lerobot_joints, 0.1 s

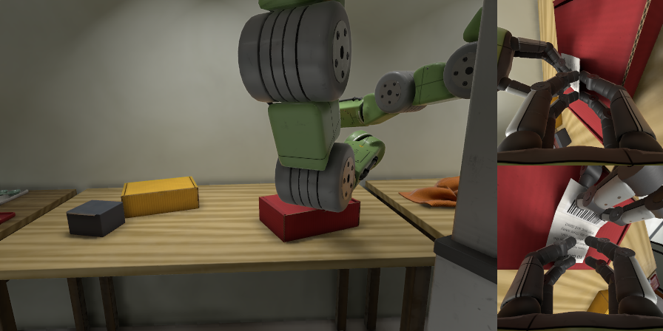R joints -4 10 56 17 62 -112 -74, 535 -57 102, -17 42 -89, -36 82 45, 12, tips 19 -13 145, 18 15 147, -18 15 146, -18 -15 147. L joints -54 -21 34 80 -21 -77 83, 462 -66 109, 76 -1 -64, -64 1 -76, 0, tips 18 4 146, 18 -7 146, -18 -7 146, -18 4 146. Torso joints 774. Base. Camera -267 433 402, 90 -36 -23, -38 -93 -3
{"right_j1.pos": -4.1, "right_j2.pos": 10.3, "right_j3.pos": 55.9, "right_j4.pos": 17.0, "right_j5.pos": 62.0, "right_j6.pos": -112.0, "right_j7.pos": -74.3, "right_grip.pos": 9, "right_thumb_x.pos": 18.6, "right_thumb_y.pos": -12.7, "right_thumb_z.pos": 145.1, "right_index_x.pos": 18.4, "right_index_y.pos": 15.1, "right_index_z.pos": 146.7, "right_middle_x.pos": -18.4, "right_middle_y.pos": 15.3, "right_middle_z.pos": 146.4, "right_ring_x.pos": -18.4, "right_ring_y.pos": -15.4, "right_ring_z.pos": 146.8, "left_j1.pos": -54.2, "left_j2.pos": -20.7, "left_j3.pos": 33.9, "left_j4.pos": 80.5, "left_j5.pos": -20.7, "left_j6.pos": -77.2, "left_j7.pos": 83.5, "left_grip.pos": 0, "left_thumb_x.pos": 18.4, "left_thumb_y.pos": 4.1, "left_thumb_z.pos": 146.2, "left_index_x.pos": 18.4, "left_index_y.pos": -7.3, "left_index_z.pos": 145.9, "left_middle_x.pos": -18.4, "left_middle_y.pos": -7.5, "left_middle_z.pos": 145.8, "left_ring_x.pos": -18.4, "left_ring_y.pos": 4.0, "left_ring_z.pos": 146.2, "t1.pos": 774.3, "forward.pos": 0.0, "left.pos": 0.0, "turn_left.pos": 0.0}

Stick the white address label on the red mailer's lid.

{"right_j1.pos": -4.1, "right_j2.pos": 11.3, "right_j3.pos": 52.7, "right_j4.pos": 17.3, "right_j5.pos": 60.8, "right_j6.pos": -109.5, "right_j7.pos": -76.2, "right_grip.pos": 12, "right_thumb_x.pos": 18.5, "right_thumb_y.pos": -15.4, "right_thumb_z.pos": 146.8, "right_index_x.pos": 18.4, "right_index_y.pos": 15.4, "right_index_z.pos": 146.8, "right_middle_x.pos": -18.4, "right_middle_y.pos": 15.9, "right_middle_z.pos": 146.6, "right_ring_x.pos": -18.4, "right_ring_y.pos": -15.1, "right_ring_z.pos": 146.9, "left_j1.pos": -54.2, "left_j2.pos": -20.6, "left_j3.pos": 34.0, "left_j4.pos": 80.5, "left_j5.pos": -20.7, "left_j6.pos": -77.2, "left_j7.pos": 83.3, "left_grip.pos": 0, "left_thumb_x.pos": 18.4, "left_thumb_y.pos": -5.6, "left_thumb_z.pos": 141.6, "left_index_x.pos": 18.4, "left_index_y.pos": 8.0, "left_index_z.pos": 138.7, "left_middle_x.pos": -18.4, "left_middle_y.pos": 7.4, "left_middle_z.pos": 138.6, "left_ring_x.pos": -18.4, "left_ring_y.pos": -10.0, "left_ring_z.pos": 139.6, "t1.pos": 774.1, "forward.pos": -0.2, "left.pos": -0.2, "turn_left.pos": 0.0}
